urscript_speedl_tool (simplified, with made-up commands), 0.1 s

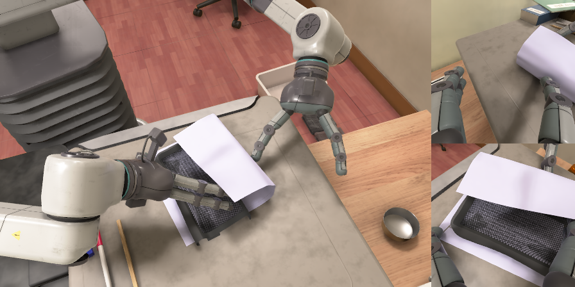R -87 527 335, 48 73 48, 81 -15 -57, 126, tips 0 -102 125, 12 102 129, -12 103 129. L 114 499 343, -20 53 -82, -95 8 29, 126, tips 0 75 145, 12 -74 147, -12 -74 147. Camera 571, -5 79 61, 100 7 0

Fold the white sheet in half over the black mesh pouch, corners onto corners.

right: speedl(in_tool([-0.004, 0.000, -0.004, 0.00, 0.00, 0.00]), a=5)
right: rq_move(0)
right: set_thumb([0.000, 0.000, 0.000])
right: set_index([0.000, 0.000, 0.000])
right: set_middle([0.000, 0.000, 0.000])
left: speedl(in_tool([0.011, 0.002, 0.001, 0.00, 0.00, 0.00]), a=5)
left: rq_move(0)
left: set_thumb([0.000, 0.000, 0.000])
left: set_index([0.000, 0.000, 0.000])
left: set_middle([0.000, 0.000, 0.000])
